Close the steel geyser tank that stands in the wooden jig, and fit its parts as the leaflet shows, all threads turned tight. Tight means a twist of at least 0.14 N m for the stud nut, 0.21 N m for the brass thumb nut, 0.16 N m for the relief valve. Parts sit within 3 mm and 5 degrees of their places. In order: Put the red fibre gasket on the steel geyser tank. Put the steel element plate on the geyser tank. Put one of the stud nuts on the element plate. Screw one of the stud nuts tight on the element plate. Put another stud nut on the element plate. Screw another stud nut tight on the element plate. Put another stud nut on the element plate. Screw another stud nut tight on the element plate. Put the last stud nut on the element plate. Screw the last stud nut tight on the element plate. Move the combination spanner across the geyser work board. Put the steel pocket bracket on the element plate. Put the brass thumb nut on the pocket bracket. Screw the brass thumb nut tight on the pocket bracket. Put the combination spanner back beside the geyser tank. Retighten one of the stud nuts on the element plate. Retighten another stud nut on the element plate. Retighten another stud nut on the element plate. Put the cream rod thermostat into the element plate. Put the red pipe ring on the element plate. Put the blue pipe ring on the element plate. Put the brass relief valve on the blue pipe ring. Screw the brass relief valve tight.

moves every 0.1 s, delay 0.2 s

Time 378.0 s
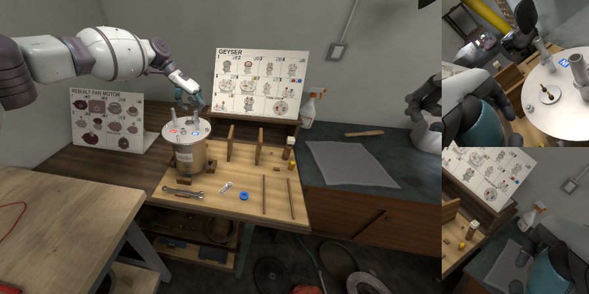C540 R619553331500600500498500600011t524536633i526580636m509554593e670529206 L468589416505600500402505521011t525464634i526420635m508445593e393522327 E511540

L496511511500482498500
L496515509500482498500
L497517509500483498500
L496529509500487498500e494510499
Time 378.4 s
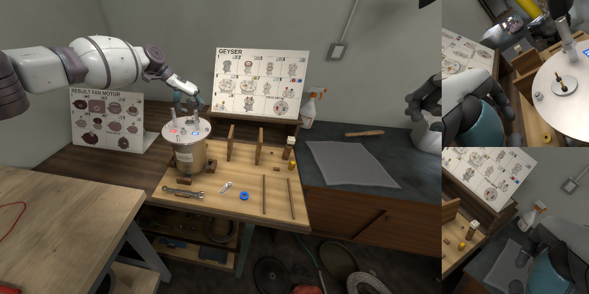C540 R619553331500600500498500600011t524536633i526580636m509554593e670529206 L466594421508600501400508495011t525464634i526420635m508445593e387526324 E511540

L496540510500492499500e500518502
L498550509e506525506
L499553506e505534504
L499549502
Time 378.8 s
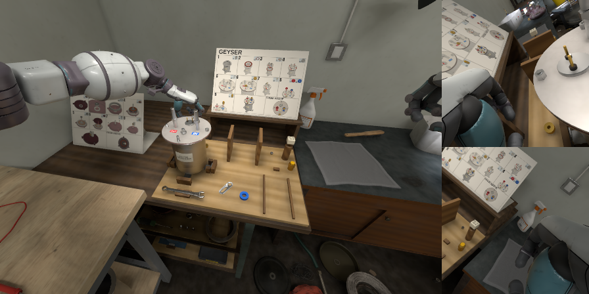C540 R619553331500600500498500600011t524536633i526580636m509554593e670529206 L465606425509600501402509482011t525464634i526420635m508445593e386531325 E511540

L499542500
L500533500
L501526499
L501514500
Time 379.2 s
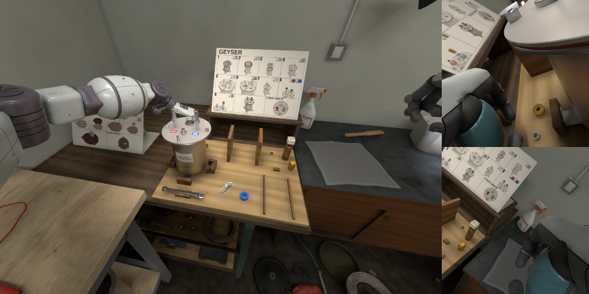C540 R619553331500600500498500600011t524536633i526580636m509554593e670529206 L464628426509600501402509482011t525464634i526420635m508445593e389546326 E511540

L500505500
Le500497500
hold
hold
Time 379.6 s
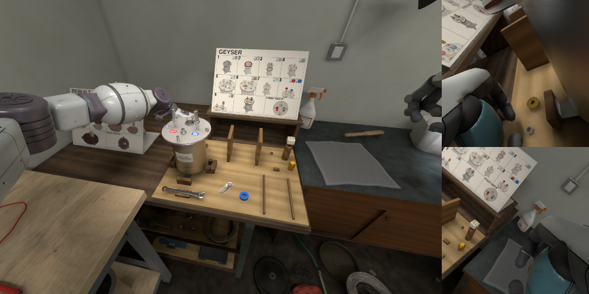C540 R619553331500600500498500600011t524536633i526580636m509554593e670529206 L464632426509600502402509482011t525464634i526420635m508445593e390548326 E511540

L505507497499501503500
L509514494499502507500
L510518494499502507500
L506515496499502504500
